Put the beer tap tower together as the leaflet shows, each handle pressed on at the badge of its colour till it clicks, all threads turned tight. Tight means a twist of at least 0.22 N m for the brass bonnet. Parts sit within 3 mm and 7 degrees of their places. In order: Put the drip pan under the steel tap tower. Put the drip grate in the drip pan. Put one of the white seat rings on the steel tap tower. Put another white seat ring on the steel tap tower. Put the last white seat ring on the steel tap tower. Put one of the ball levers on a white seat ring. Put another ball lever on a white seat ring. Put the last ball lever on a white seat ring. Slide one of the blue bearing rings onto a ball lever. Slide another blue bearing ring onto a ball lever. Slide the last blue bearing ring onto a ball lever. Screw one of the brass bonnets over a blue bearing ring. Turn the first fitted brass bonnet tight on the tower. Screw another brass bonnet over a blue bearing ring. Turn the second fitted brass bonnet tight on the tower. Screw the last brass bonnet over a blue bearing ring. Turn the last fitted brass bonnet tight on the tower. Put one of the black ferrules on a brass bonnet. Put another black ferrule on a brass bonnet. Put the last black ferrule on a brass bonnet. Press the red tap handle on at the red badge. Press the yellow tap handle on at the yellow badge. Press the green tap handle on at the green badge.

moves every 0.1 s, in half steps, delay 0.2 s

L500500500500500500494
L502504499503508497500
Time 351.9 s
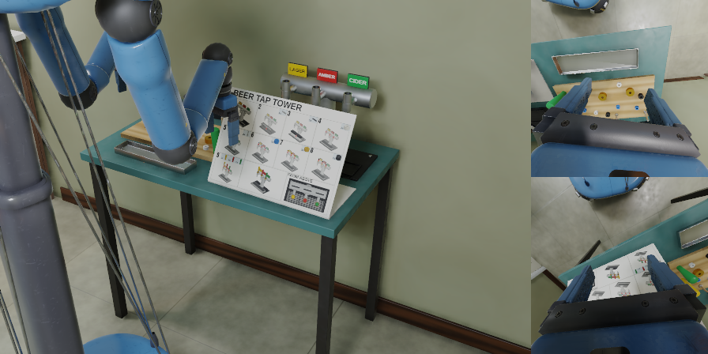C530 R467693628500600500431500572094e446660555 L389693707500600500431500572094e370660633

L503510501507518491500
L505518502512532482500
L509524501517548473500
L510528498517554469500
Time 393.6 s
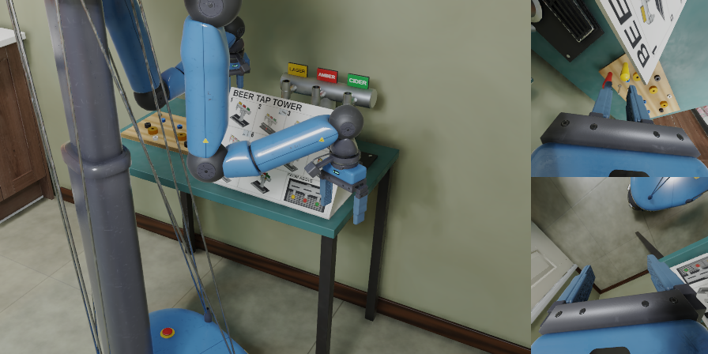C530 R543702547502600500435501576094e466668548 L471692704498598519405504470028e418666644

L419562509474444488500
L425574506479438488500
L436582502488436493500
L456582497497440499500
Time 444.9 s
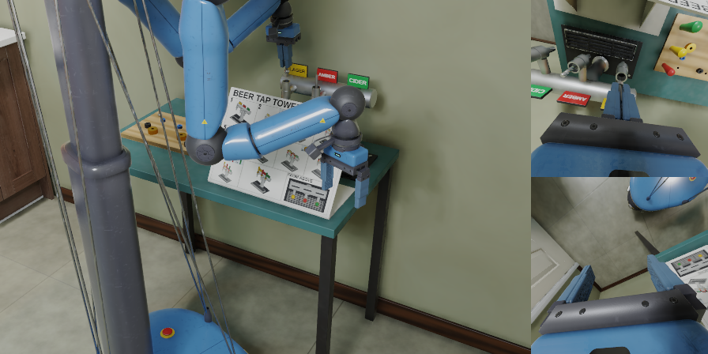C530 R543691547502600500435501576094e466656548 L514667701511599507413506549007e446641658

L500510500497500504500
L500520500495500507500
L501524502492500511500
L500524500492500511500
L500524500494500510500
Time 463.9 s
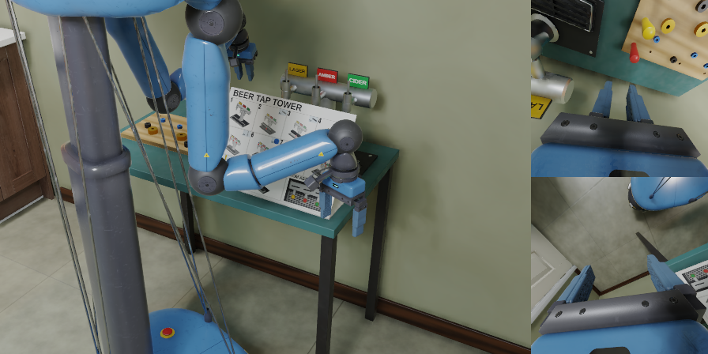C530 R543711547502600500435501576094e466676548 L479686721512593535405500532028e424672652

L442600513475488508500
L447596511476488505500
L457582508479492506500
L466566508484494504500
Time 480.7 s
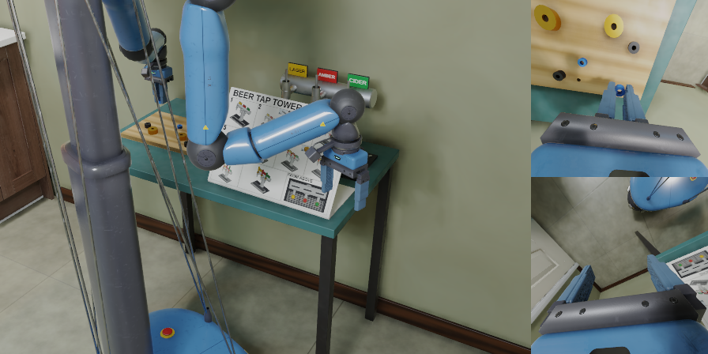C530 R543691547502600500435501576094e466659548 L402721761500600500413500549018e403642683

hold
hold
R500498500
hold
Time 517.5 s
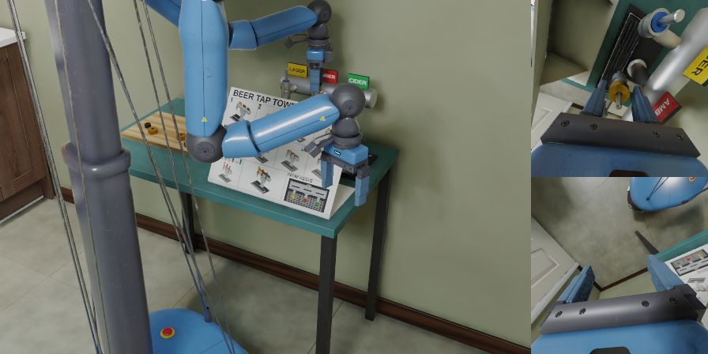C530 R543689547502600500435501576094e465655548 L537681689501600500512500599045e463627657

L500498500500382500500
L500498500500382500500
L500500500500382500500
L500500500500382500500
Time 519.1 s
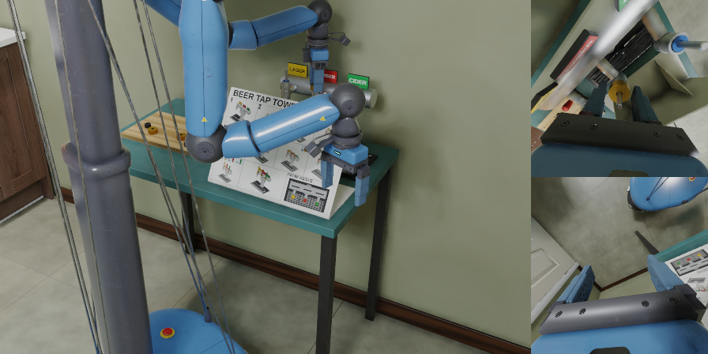C530 R543689547502600500435501576094e465655548 L537680688500600500515500401045e464627657

hold
L500500500500508500500
L500500500500550500500
L500500500500594500500
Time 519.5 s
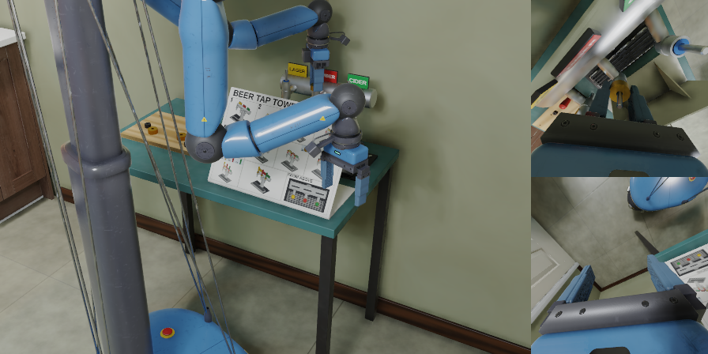C530 R543689547502600500435501576094e465655548 L537680688500600500517500401034e464627657

L500500500500614500500
L500500500500618500500
L500500500500618500500
L500500500498618501500
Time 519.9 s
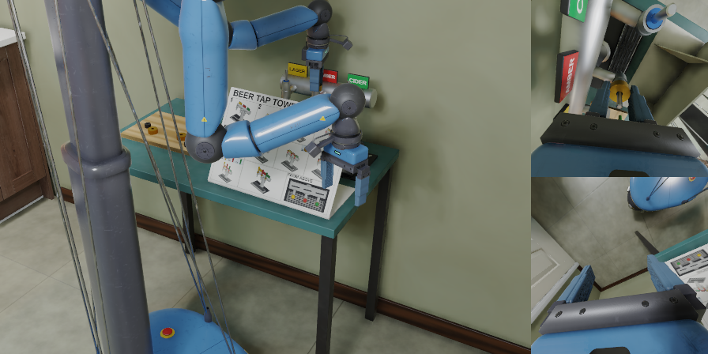C530 R543689547502600500435501576094e465655548 L537680688500600501460500409034e464627657

L500500500498618501500
L500500500500618500500
L500500500500618500500
L500500500500618500500
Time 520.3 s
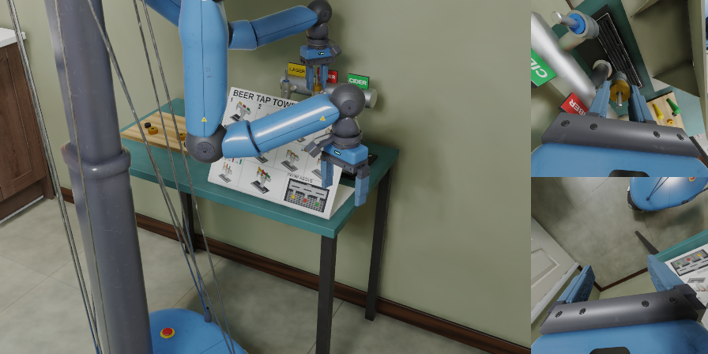C530 R543689547502600500435501576094e465655548 L537680688500600500403500474034e463627657

L500500500500618500500
L500500500500618500500
L500500500500618500500
L500500500500618500500
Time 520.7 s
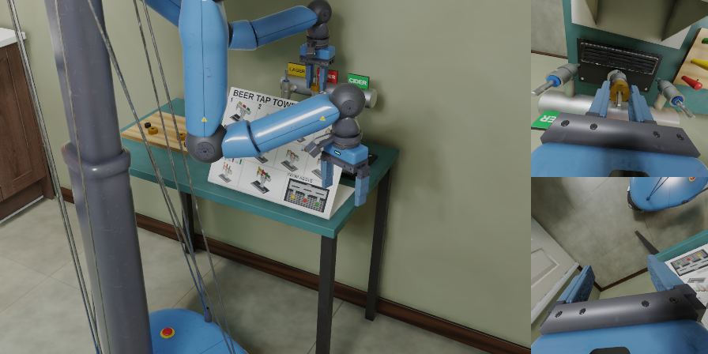C530 R543689547502600500435501576094e465655548 L537680688500600500419500559034e463628657

L500500500500618500500
L500500500500618500500
L500500500500620500500
L500500500500618500500
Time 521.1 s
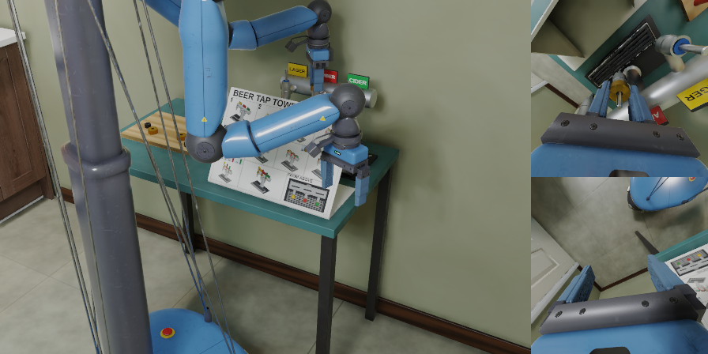C530 R543689547502600500435501576094e465655548 L537680688501600500484500599034e463627657

L500500500500618500500
L500500500500618500500
L500500500500618500500
L500500500500618500500
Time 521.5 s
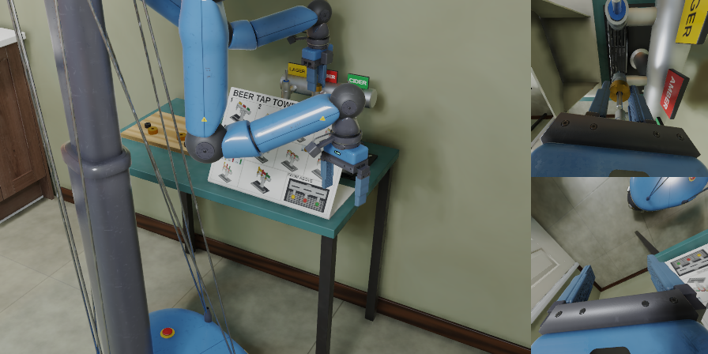C530 R543689547502600500435501576094e465655548 L537681688500600500575500567034e463627657

L500500500500618500500
L500500500500618500500
L500500500500618500500
L500500500500612500500
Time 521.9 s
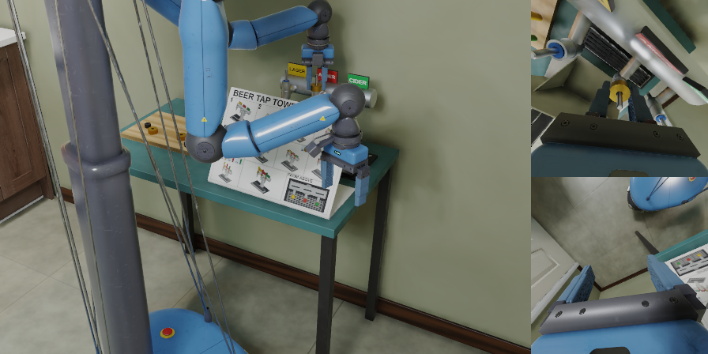C530 R543689547502600500435501576094e465655548 L537681688500600500600500495034e464627657

L500500500500570500500
L500500500500524500500
hold
hold
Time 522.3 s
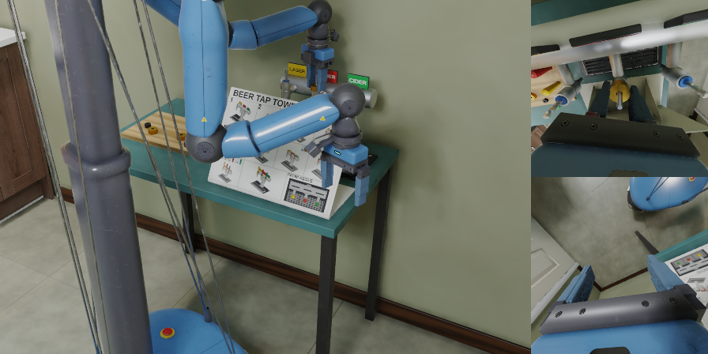C530 R543689547502600500435501576094e465655548 L537681688500600500562500422034e464627657

L500500500500500500510
hold
hold
hold
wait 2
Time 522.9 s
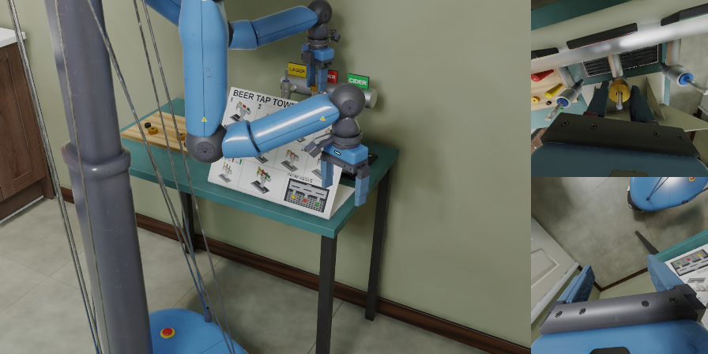C530 R543689547502600500435501576094e465655548 L537681688500600500561500420044e464627657

L500500500500472500500
L498498501500426500500
L498498501500394500500
L499500498500384500500
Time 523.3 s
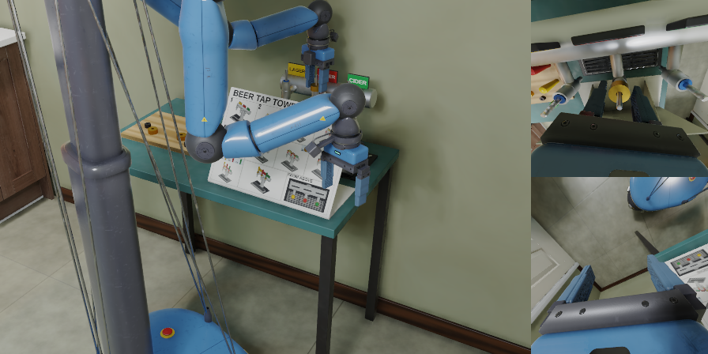C530 R543689547502600500435501576094e465655548 L537681688500600500567500426044e464627657

L499500498500382500500
L499500498500382500500
L500500500500382500500
L500500500500382500500
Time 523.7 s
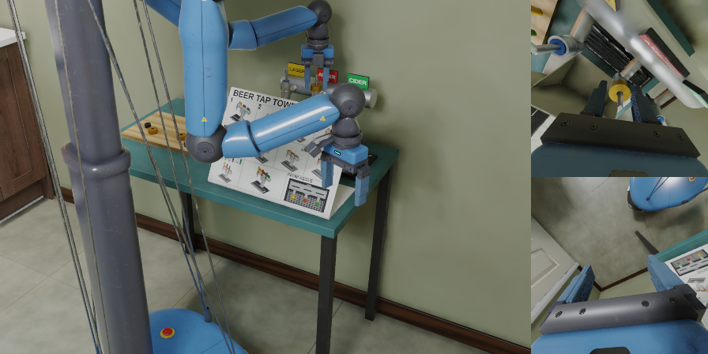C530 R543689547502600500435501576094e465655548 L537681688500600500599500511044e463627657

L500500500500382500500
L500500500500382500500
L500498500500382500500
L497498499500382500500
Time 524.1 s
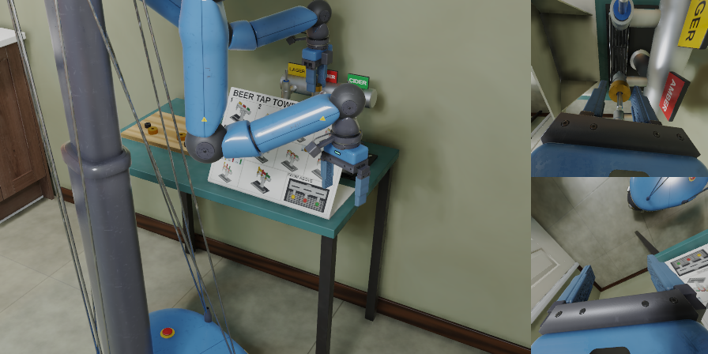C530 R543689547502600500435501576094e465655548 L537681688501600500563500578044e463628657

L497500499500382500500
L500500500498382501500
L500500500500382500500
L500500500500382500500
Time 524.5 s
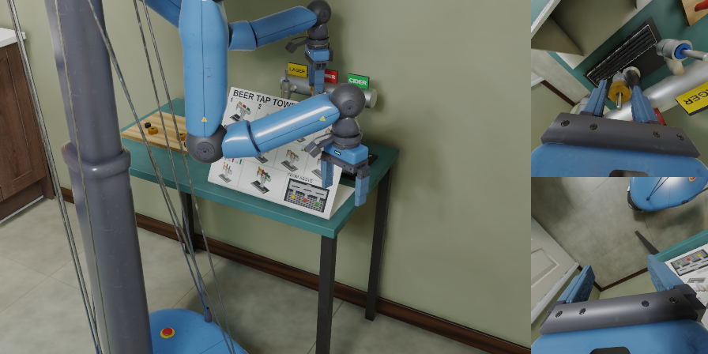C530 R543689547502600500435501576094e465655548 L536681688500600500468500595044e463628656

L500500500500382500500
L500498500500382500500
L500498500500382500500
L500500500500382500500
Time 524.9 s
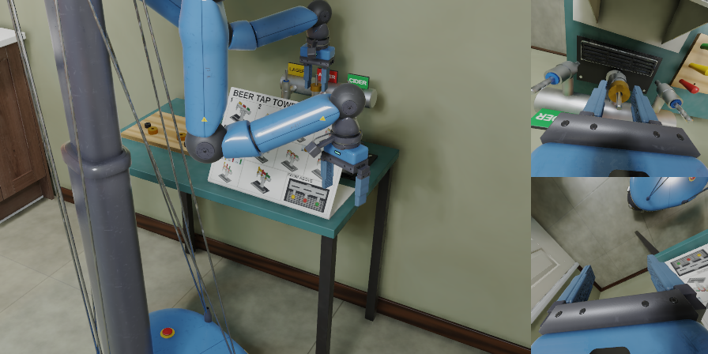C530 R543689547502600500435501576094e465655548 L537681688500600500406500534044e463628657

L500500500500382500500
L500498500500382500500
L500498500500382500500
L500500500500382500500
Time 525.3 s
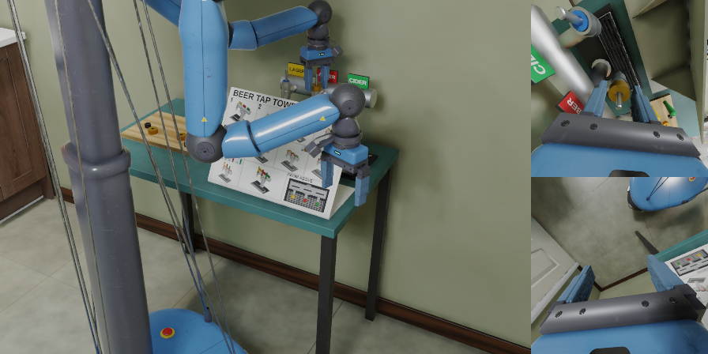C530 R543689547502600500435501576094e465655548 L537681688500600500414500448044e464627657

L500500500502382499500
L498498501502382499500
L497498499500410500460
L500500500500456500460
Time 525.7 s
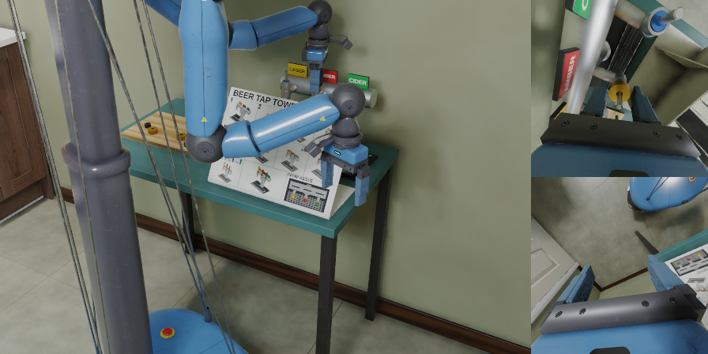C530 R543689547502600500435501576094e465655548 L537681688500600500486500401044e464627657

L500500500500488500460
hold
hold
L500500500500502500466
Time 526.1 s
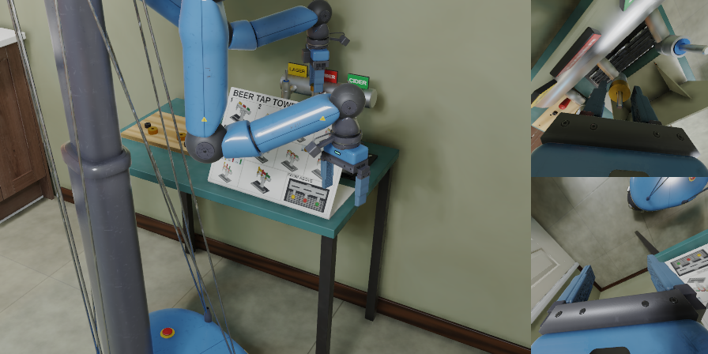C530 R543689547502600500435501576094e465655548 L537681688500600500517500401039e463627657

hold
hold
L500500500500526500500
L500500500500574500500
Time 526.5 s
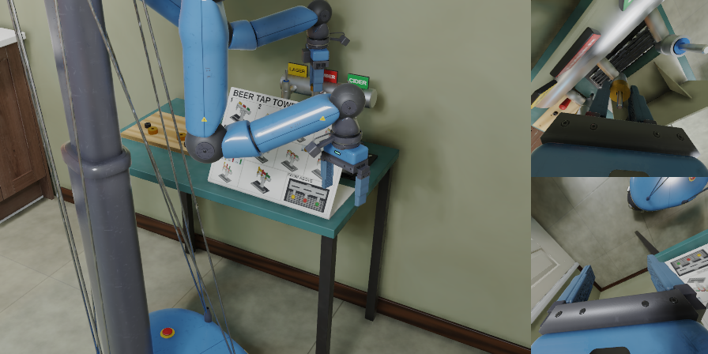C530 R543689547502600500435501576094e465655548 L537681688500600500516500401034e463627657

L500500500500606500500
L500500500500616500500
L499500498500618500500
L499500498500618500500
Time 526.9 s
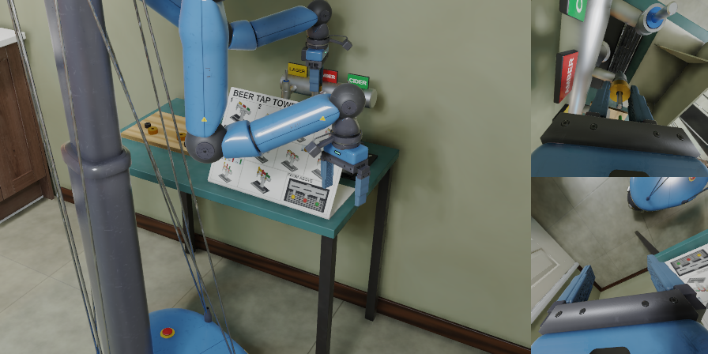C530 R543689547502600500435501576094e465655548 L537681688500600500459500409034e463627657

L499500498500618500500
L499500498500618500500
L499500498500618500500
L499500498500618500500
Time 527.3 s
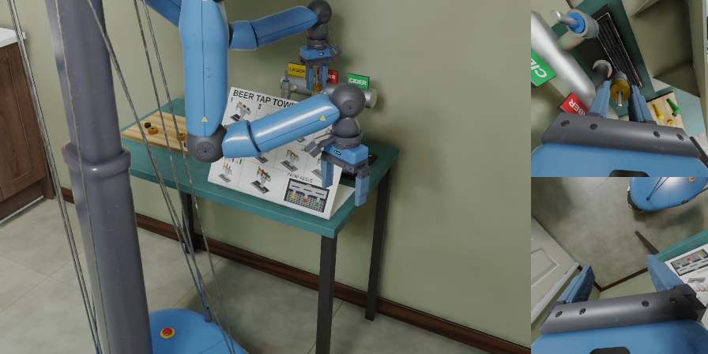C530 R543690547502600500435501576094e466655548 L537681689500600500407500463034e463628657

L499500498500618500500
L499500498500618500500
L499500498500620500500
L497500499500620500500
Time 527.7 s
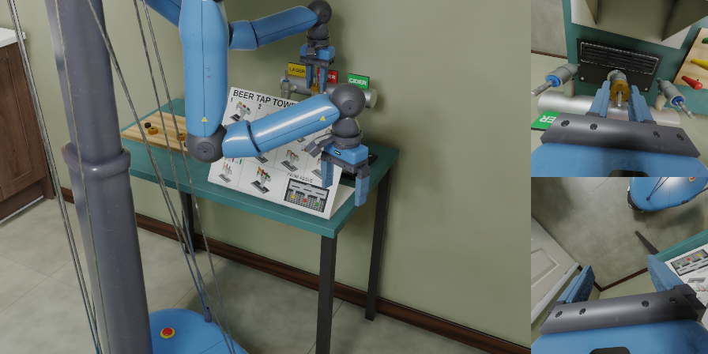C530 R543690547502600500435501576094e465655548 L537681689500600500419500559034e463628657

L497500499500618500500
L497500499500616500500
L497500499500618500500
L497500499500618500500
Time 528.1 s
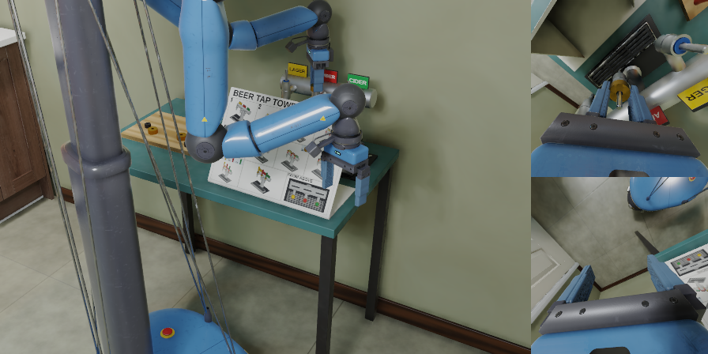C530 R543690547502600500435501576094e466655548 L537681688500600500495500600034e463628657

L497500499500618500500
L497500499500618500500
L497500499500618500500
L498500501500618500500
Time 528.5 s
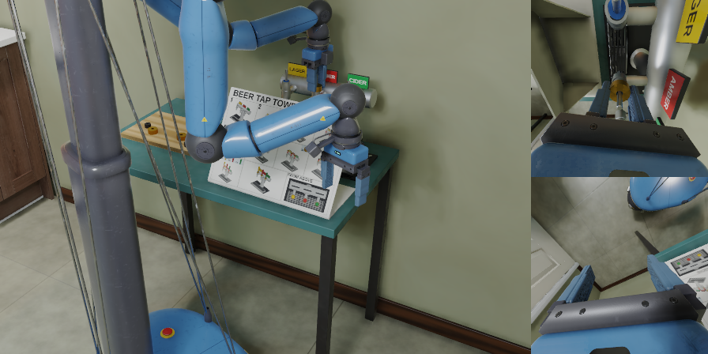C530 R543690547502600500435501576094e466655548 L537681688500600500575500567034e463627657

L498500501500620500500
L498500501500618500500
L498500501500618500500
L498500501500618500500
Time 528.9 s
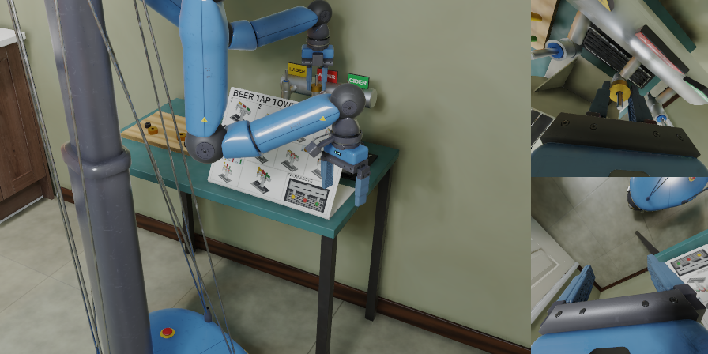C530 R543690547502600500435501576094e465655548 L537681688500600500600500494034e463627657

L498500501500592500500
L500500500500544500500
L500500500500512500500
hold
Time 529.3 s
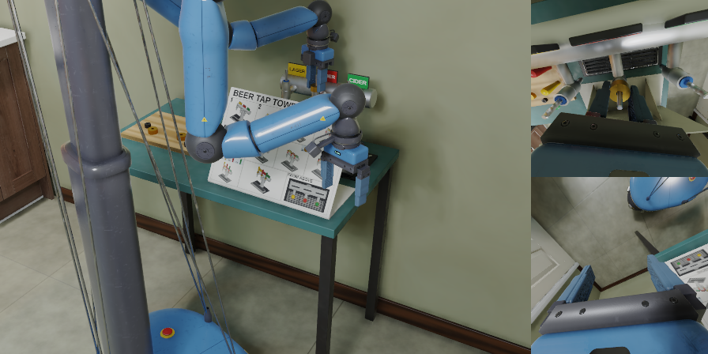C530 R543690547502600500435501576094e465655548 L537681688500600500562500421034e463627657

hold
hold
hold
hold
hold
L500502500500500500510
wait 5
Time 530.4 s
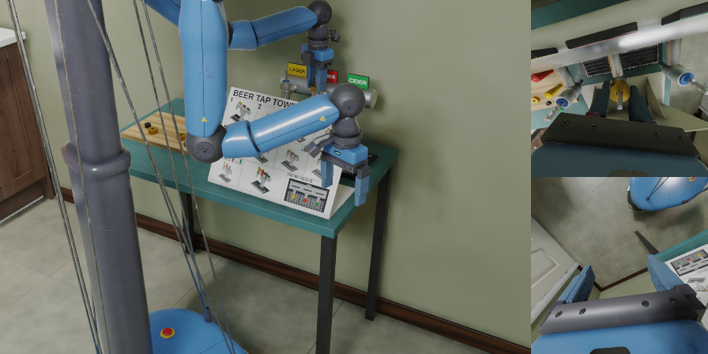C530 R543689547502600500435501576094e465655548 L537681688500600500560500420039e464627657

L500498500500476500500
L500498500500434500500
L500498500500404500500
L500500500500396500500
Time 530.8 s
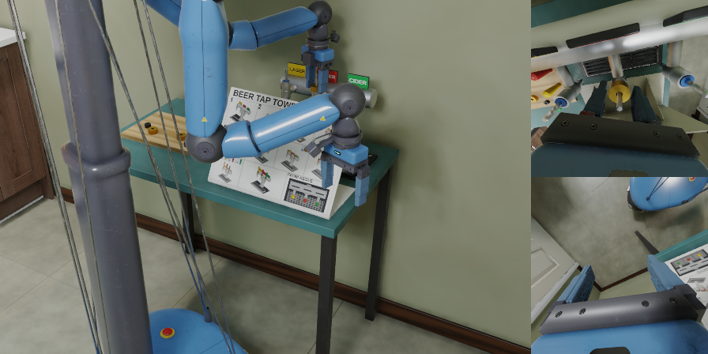C530 R543689547502600500435501576094e466655548 L537681688500600500566500425044e464627657

L500500500500394500500
L500500500500394500500
L499498498500394500500
L497498499500394500500
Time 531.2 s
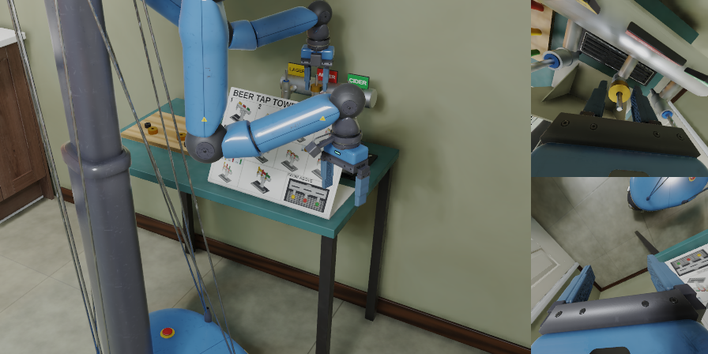C530 R543689547502600500435501576094e465655548 L537681688500600500600500490044e464627657

L500500500500394500500
L500500500500394500500
L500500500500396500500
L500500500500396500500
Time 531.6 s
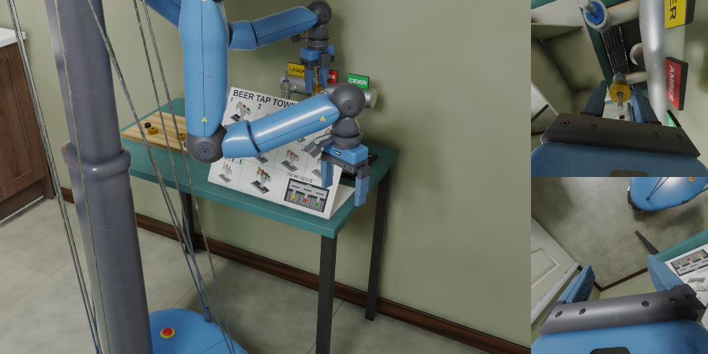C530 R543689547502600500435501576094e465655548 L537681688500600500582500557044e463628657

L500500500500394500500
L500498500500394500500
L497498499500394500500
L499500498500394500500
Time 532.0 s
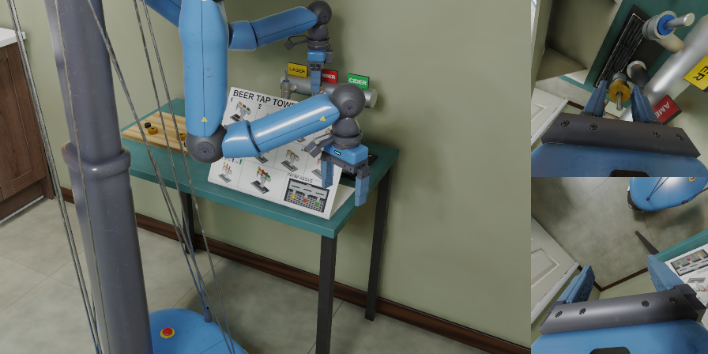C530 R543689547502600500435501576094e465655548 L537681688501600500517500599044e463628657

L500500500500418500460
L500500500500462500460
L498500501500490500460
hold
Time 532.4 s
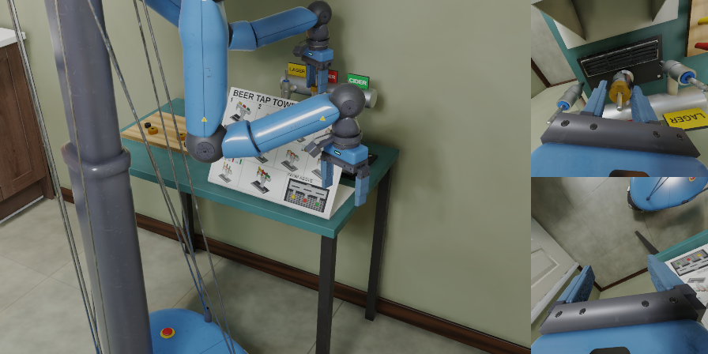C530 R543689547502600500435501576094e465655548 L537681688500600500443500582044e463628656

L500498500500500500490
L500498500500502500490
L500498500500524500490
L500498500498564501500
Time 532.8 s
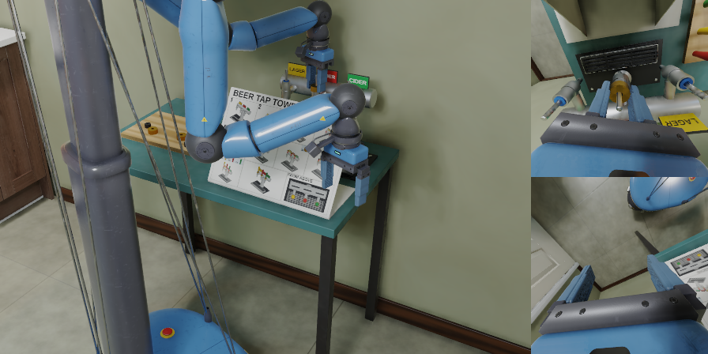C530 R543689547502600500435501576094e465655548 L537681688500600500435500576034e463628656

L500498500498592501500
L500498500500600500500
L500498500499600498500
L500500500499600498500
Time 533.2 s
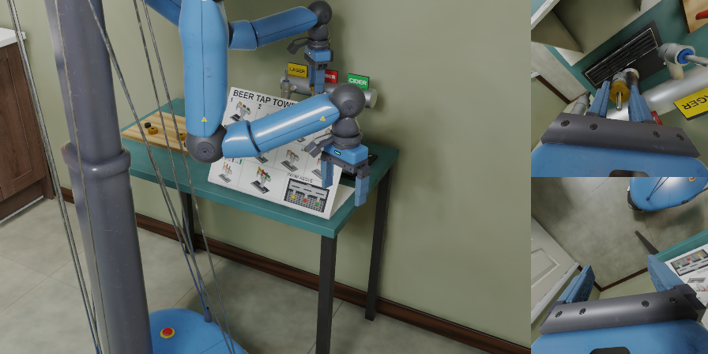C530 R543689547502600500435501576094e465655548 L537681688500600500480500598034e464627657

L500500500500600500500
L500500500500602500500
L499500498500602500500
L499500498500602500500
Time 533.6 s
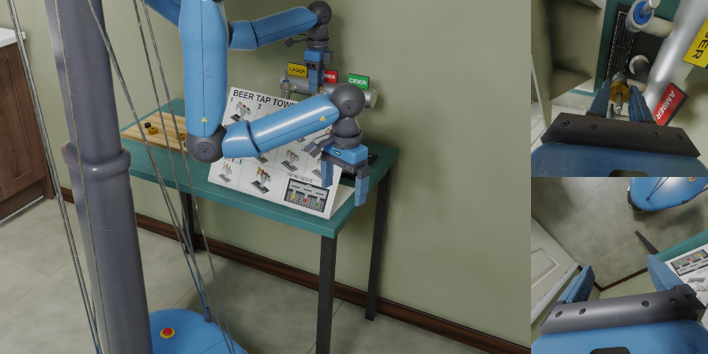C530 R543689547502600500435501576094e465655548 L537681688500600500553500585034e463627657

L499500498498606501500
L499500498498608501490
L499500498500582500490
L499500498500540500490
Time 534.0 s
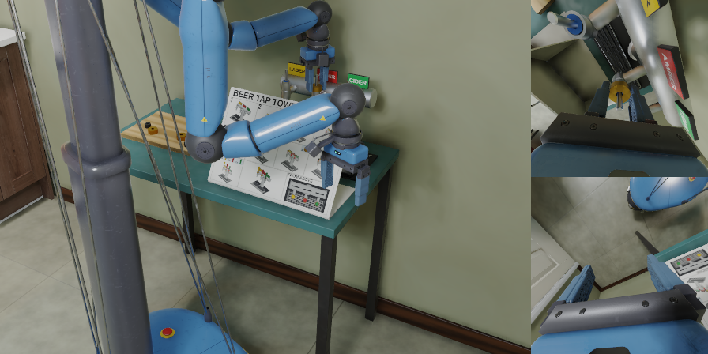C530 R543689547502600500435501576094e466655548 L537681688500600500597500525036e463627657

hold
hold
hold
hold
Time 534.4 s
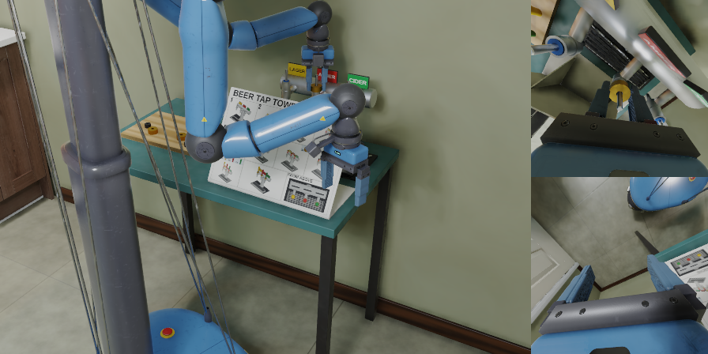C530 R543689547502600500435501576094e465655548 L537681688500600500600500499035e463627657

L500498500500502500513
hold
L500498500500502500500
hold
hold
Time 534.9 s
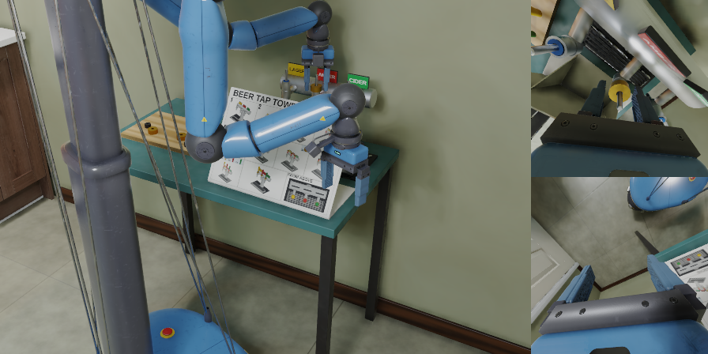C530 R543690547502600500435501576094e465655548 L537681688500600500600500499048e463627657

hold
L497484508500496500500
L495468516500490500500
L491456527498480501500
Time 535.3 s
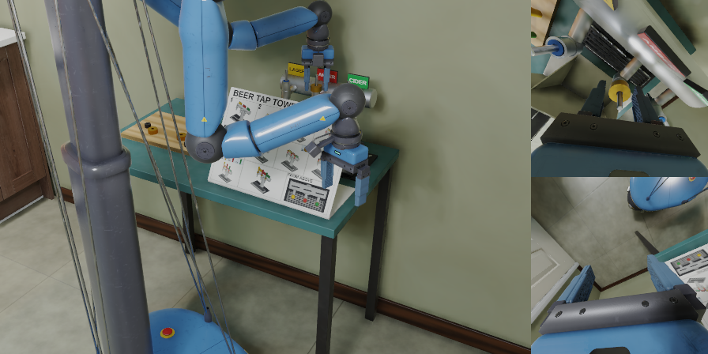C530 R543689547502600500435501576094e465655548 L537681688500600500600500498048e463627657

L486452538497470499500
L479450553497460499500
L466454562496450500500
L444466563495442498500
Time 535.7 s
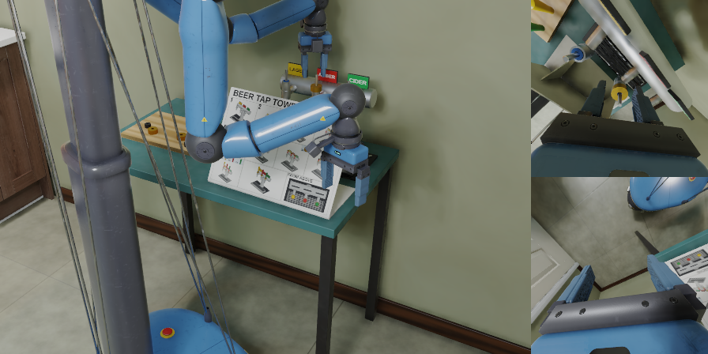C530 R543690547502600500435501576094e465655548 L534671695501600498599500516048e464626660

L424482562496438496500
L407504555496438496500
L396518547496436496500
L392532538496436496500
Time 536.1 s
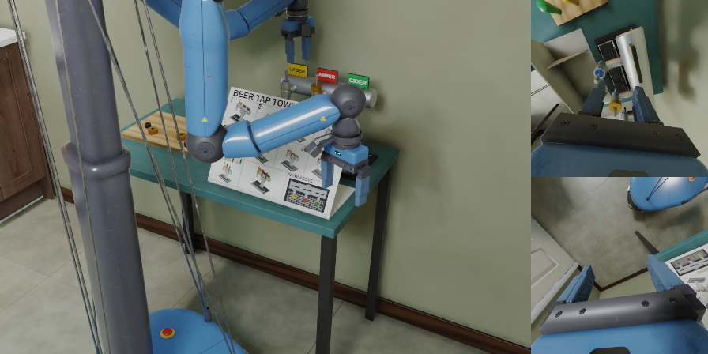C530 R543690547502600500435501576094e466655548 L521665709504600496582499557048e457628667

L393542533496438497500
L394552526498440501500
L396558520499440503500
L397562513499440503500
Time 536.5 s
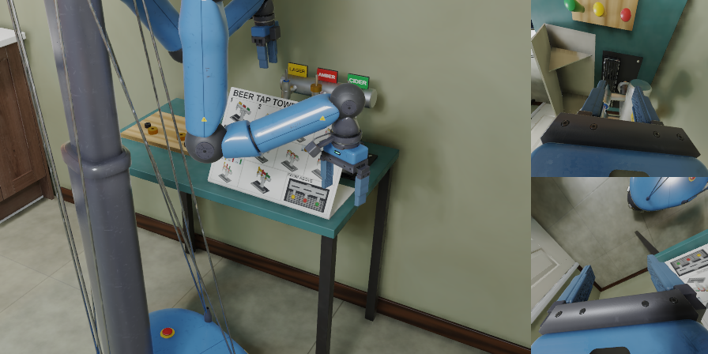C530 R543689547502600500435501576094e466655548 L497673717509599496546499589048e440639667

L400566509500440504500
L400570509500440504500
L400570509500442504500
L402572509500442504500
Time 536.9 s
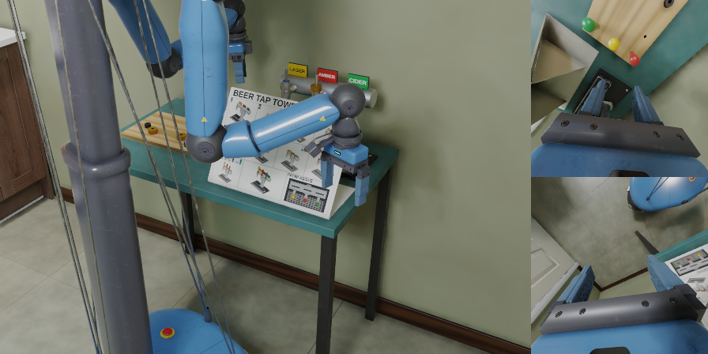C530 R543689547502600500435501576094e466655548 L475687720508600500501500600048e425648659

L403574508500442504500
L403574508498442505500
L405574507498444505500
L410574507498446505500
